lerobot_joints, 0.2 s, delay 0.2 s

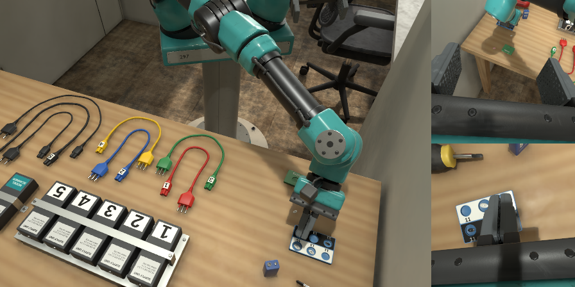R joints -19 81 31 114 -60 81, 877 23 46, 57 -43 -70, -60 -80 0, 1. L joints -29 10 143 36 -47 136, 476 141 301, 94 -14 -30, -18 -98 -10, 94. Camera 1143 -201 686, -63 10 -77, 15 99 0
{"right_j1.pos": -18.7, "right_j2.pos": 81.5, "right_j3.pos": 31.2, "right_j4.pos": 113.6, "right_j5.pos": -59.7, "right_j6.pos": 81.2, "right_grip.pos": 1, "left_j1.pos": -29.2, "left_j2.pos": 9.5, "left_j3.pos": 143.2, "left_j4.pos": 36.0, "left_j5.pos": -47.3, "left_j6.pos": 136.5, "left_grip.pos": 100}

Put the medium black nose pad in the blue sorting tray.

{"right_j1.pos": -19.2, "right_j2.pos": 83.0, "right_j3.pos": 30.4, "right_j4.pos": 113.2, "right_j5.pos": -53.3, "right_j6.pos": 76.4, "right_grip.pos": 4, "left_j1.pos": -29.2, "left_j2.pos": 9.5, "left_j3.pos": 143.2, "left_j4.pos": 36.0, "left_j5.pos": -47.3, "left_j6.pos": 136.5, "left_grip.pos": 100}
